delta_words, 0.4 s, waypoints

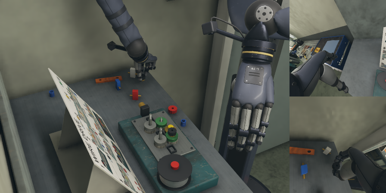R -8 809 1158, 0 100 0, 33 0 95, 20, tips 15 29 124, 24 64 126, 6 64 125, -10 41 58, -21 40 52. L 194 501 539, 0 100 0, 26 0 97, 96, tips 15 12 123, 21 -106 124, 4 -106 125, -13 -107 122, -28 -104 102. Camera 1739, 0 62 78, 100 0 0

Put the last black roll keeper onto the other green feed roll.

R right 15 up 52 near 68 ccw 5 close 14t502517495i498491498m500493497r500500500l500502498 L right 0 tipaway 0
